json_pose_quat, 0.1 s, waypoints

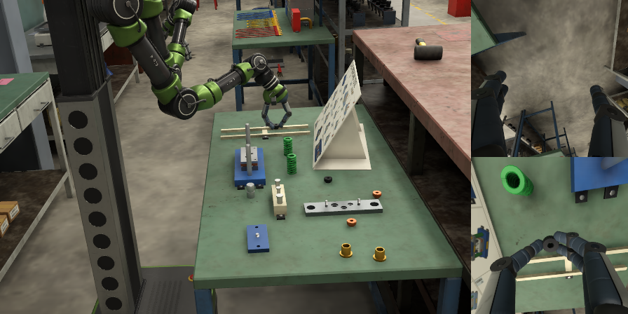R 524 135 86, 0 1 -100, -100 4 0, 16, tips 0 -17 145, 12 15 146, -12 16 147. L 100 619 254, -6 15 -99, -91 39 12, 126, tips 0 75 145, 12 -74 147, -12 -74 147. Base. Camera 463 -1755 822, -5 91 -41, 100 2 -6
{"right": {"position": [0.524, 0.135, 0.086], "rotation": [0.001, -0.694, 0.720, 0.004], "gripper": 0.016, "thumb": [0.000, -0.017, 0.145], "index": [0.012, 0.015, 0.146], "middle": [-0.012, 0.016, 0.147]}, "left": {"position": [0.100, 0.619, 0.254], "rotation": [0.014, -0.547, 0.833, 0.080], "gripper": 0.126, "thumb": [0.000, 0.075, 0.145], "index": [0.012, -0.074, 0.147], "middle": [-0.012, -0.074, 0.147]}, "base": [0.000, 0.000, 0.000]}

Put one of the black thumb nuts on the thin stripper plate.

{"right": {"position": [0.508, 0.048, 0.120], "rotation": [-0.007, -0.655, 0.756, 0.006], "gripper": 0.001, "thumb": [0.000, -0.006, 0.140], "index": [0.012, 0.007, 0.144], "middle": [-0.012, 0.006, 0.143]}, "left": {"position": [0.100, 0.620, 0.254], "rotation": [0.015, -0.547, 0.833, 0.083]}, "base": [-0.001, 0.001, 0.000]}
